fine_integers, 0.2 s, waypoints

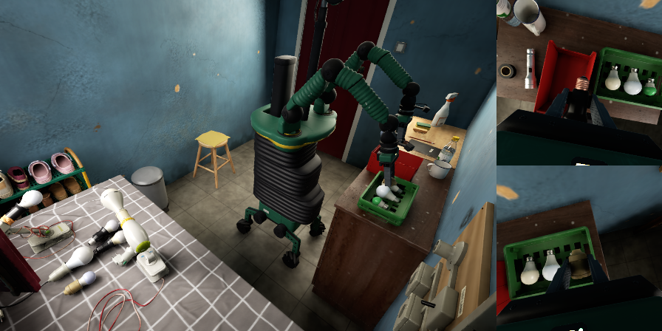R 595 -202 267, 34 1 -94, 0 -100 -1, 36. L 536 138 313, 17 -1 -99, -2 -100 0, 45. Base. Camera 672 -1278 928, -52 63 -57, 75 66 4
59546,-20222,26656,-30891,-13,-5342,3563,53641,13793,31254,31257,-388,2694,4472,0,0,0

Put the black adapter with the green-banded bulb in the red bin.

63268,-17257,24783,-30923,-33,-5500,2608,55869,16942,28680,31258,-447,2719,3482,-1,1,2
